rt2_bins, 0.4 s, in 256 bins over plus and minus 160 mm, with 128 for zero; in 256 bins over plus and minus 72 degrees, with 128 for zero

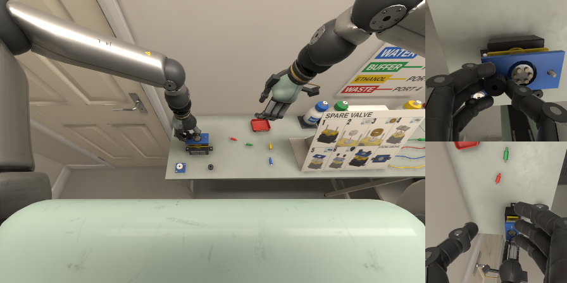R 467 -178 314, 20 24 -95, -98 3 -19, 44, tips 0 -32 145, 23 30 146, 0 30 146, -23 30 146. L 459 106 138, 0 0 -100, -15 -99 0, 20, tips 0 18 144, 23 -10 144, 0 -20 147, -23 -9 143. Base. Head 0 60. Camera 121 -3 679, 50 0 -87, 0 -100 0

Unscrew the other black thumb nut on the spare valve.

0 128 128 128 128 128 128 164 128 128 128 128 128 128 128 128 128 128 128 128 128 128 128 128 128 212 242 128 132 130 128 126 129 128 125 129 128 126 129 128 128 128 128 128
